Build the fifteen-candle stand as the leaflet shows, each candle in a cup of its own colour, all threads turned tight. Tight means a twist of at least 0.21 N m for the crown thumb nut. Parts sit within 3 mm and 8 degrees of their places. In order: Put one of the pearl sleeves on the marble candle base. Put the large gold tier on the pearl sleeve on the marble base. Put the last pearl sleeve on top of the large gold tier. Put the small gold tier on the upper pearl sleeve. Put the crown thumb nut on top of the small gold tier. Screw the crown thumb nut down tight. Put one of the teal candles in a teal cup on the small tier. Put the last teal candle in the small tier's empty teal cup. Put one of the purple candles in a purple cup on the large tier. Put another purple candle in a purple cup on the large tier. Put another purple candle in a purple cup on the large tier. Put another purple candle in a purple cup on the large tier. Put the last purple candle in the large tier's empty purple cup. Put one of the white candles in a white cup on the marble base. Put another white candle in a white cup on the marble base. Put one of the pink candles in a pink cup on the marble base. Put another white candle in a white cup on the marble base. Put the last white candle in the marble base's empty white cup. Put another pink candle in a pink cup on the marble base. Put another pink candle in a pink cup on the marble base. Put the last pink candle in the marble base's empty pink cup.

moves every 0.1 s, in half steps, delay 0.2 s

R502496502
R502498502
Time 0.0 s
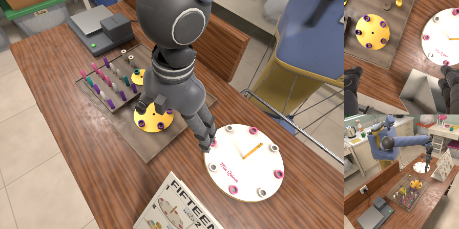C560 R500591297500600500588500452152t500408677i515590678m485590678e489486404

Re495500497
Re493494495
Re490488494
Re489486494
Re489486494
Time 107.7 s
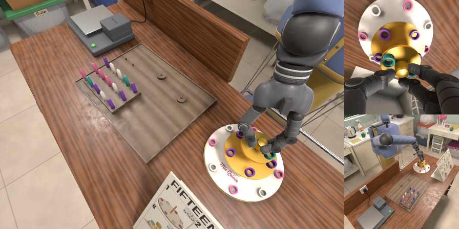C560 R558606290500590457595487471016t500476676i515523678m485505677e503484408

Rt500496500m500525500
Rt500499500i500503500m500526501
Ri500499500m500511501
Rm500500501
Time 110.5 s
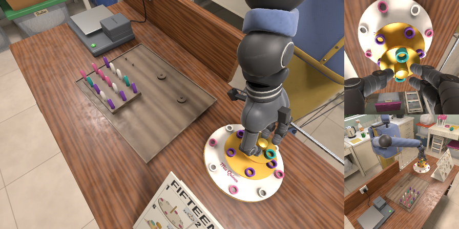C560 R559607290535591476576487564028t500474676i515525678m485525678e501487410

Rt500499500i500496500m500496500
R504498499i500501500m500496500
Rm500496500
Rm500496500
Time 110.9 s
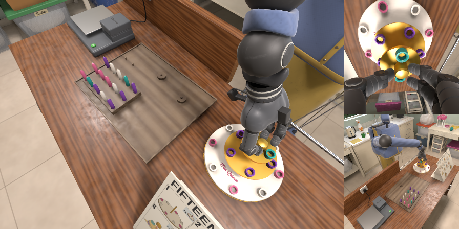C560 R559607290535591476576487564024t500475677i515522678m485520678e501487410

Rm500496500
Rm500496500
Rm500496500
Rm500496500
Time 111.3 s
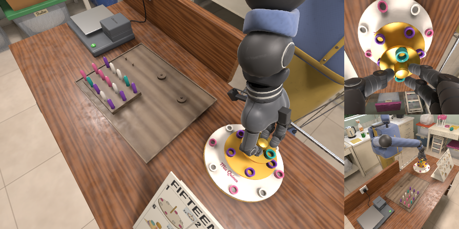C560 R559607290535591476576487564023t500474676i515523678m485516678e501487410

Rm500496500
Rm500496500
Rt500504499i500497499m500498499
Rt500510497i500493498m500494497
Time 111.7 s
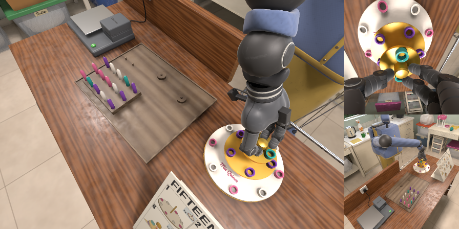C560 R559607290535591476576487564021t500474676i515523678m485511678e501487410

Rt500511497i500492498m500493497
R502498500500504500500t500511496i500492498m500493497
R502498502500518500500t500512495i500490497m500492496
R502498502500532500500t500515494i500489496m500491496
R502498502500538502500t500516494i500488496m500490496
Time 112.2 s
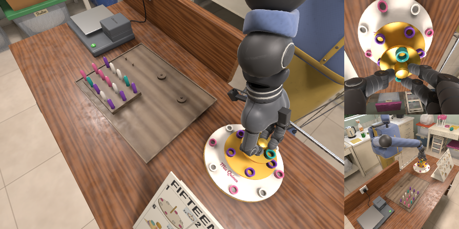C560 R559607290535590475578487561015t500477676i515521677m485509677e500487411

R503498503500538502500t500518493i500487495m500490496
R503496503500540500500t500520492i500485495m500491496e497502513
R501498504500540500500t500521491i500484494
R501498506500540502500i500483494m500495498
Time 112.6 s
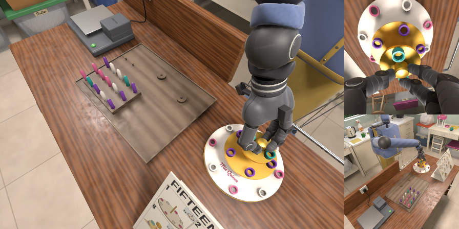C560 R559607290527591467591487539012t500478676i515520677m485505675e499489414

R503498505500542502500m500496499
R503498505500542502500
R503498505502538500500e506492490
R503498505502524500500
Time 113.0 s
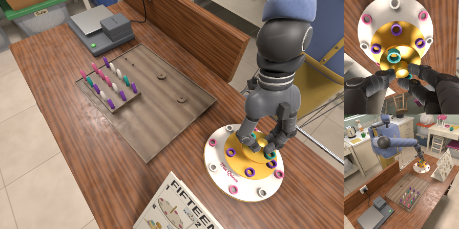C560 R559607290516590460599487511011t500478676i515520677m485503674e499488414

hold
hold
R501498506500504502500t500515494i500488496m500498499
Rt500504499i500496499m500499500
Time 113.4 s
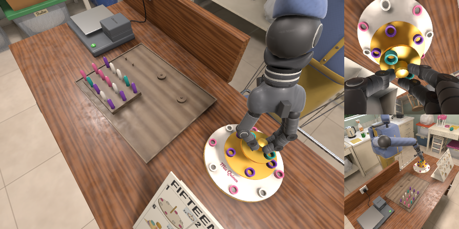C560 R559607290511590459599487498011t500478676i515520677m485503675e500487413

Rt500499500i500501500m500501500
Rt500498500i500502500m500502500
Rt500497500i500503500m500503500
Rt500496500i500504500m500505500
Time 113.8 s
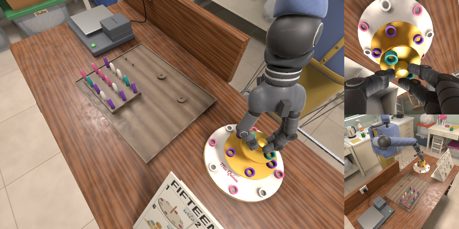C560 R559606290511590458599487497015t500476677i515522677m485505675e500487413

Rt500492500i500508500m500518501
Rt500496500m500523502
Rt500499500i500503501m500528503
Ri500499501m500514502
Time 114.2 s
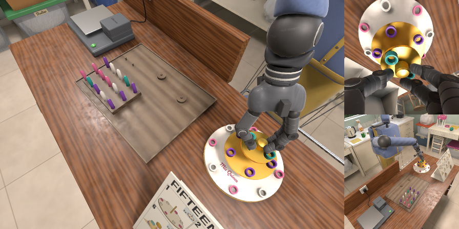C560 R559607291510590459599487497029t500470677i515528677m485515675e500487413

R503498497m500502501
Rm500496500
Rm500496500
R502496500
